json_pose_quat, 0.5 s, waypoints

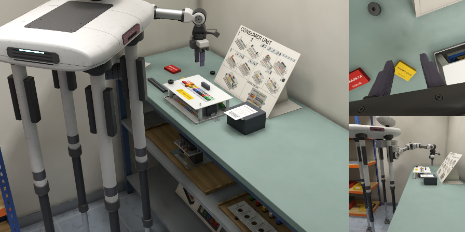R 678 -234 107, 0 -1 -100, -74 -68 1, 44. Base. Camera -1425 -893 1077, 81 31 -50, 34 -94 -3
{"arm": {"position": [0.678, -0.234, 0.107], "rotation": [0.004, 0.915, -0.403, 0.001], "gripper": 0.044}, "base": [0.000, 0.000, 0.000]}

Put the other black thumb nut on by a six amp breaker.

{"arm": {"position": [0.724, -0.251, 0.098], "rotation": [0.002, 1.000, -0.018, 0.001]}}
